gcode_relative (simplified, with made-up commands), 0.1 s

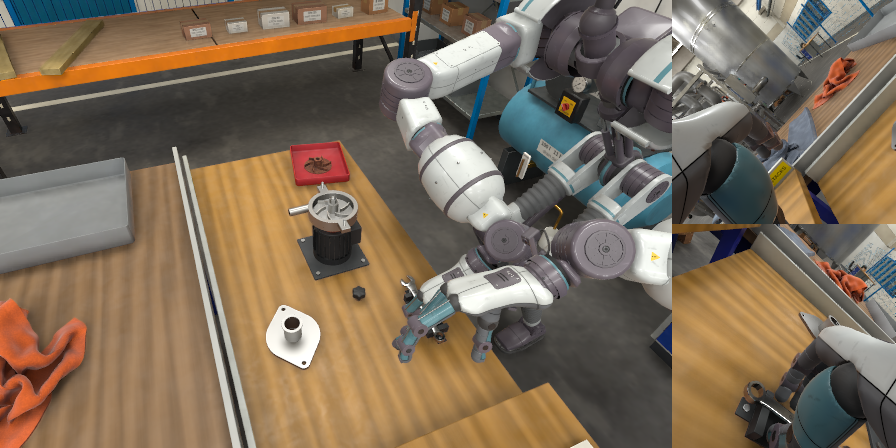R 666 287 728, 5 -15 -99, 100 -4 6, 27, tips 21 34 153, 29 81 154, 5 82 155. L 785 460 947, 43 16 -89, -90 20 -40, 119, tips 22 13 152, 29 -129 154, 6 -129 155. Base. Camera 1071 723 1528, -27 -68 -68, -93 36 2

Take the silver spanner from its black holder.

T1 G91 G1 X0.0 Y0.0 Z11.0
